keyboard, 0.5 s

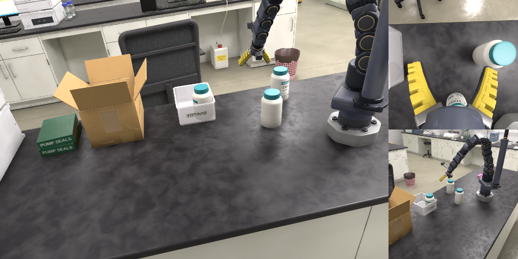R 188 447 1113, -3 84 54, 100 1 4, 74. Camera 644, -6 55 83, 99 11 0

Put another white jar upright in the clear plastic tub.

> d87 f15 w22 e18 z3
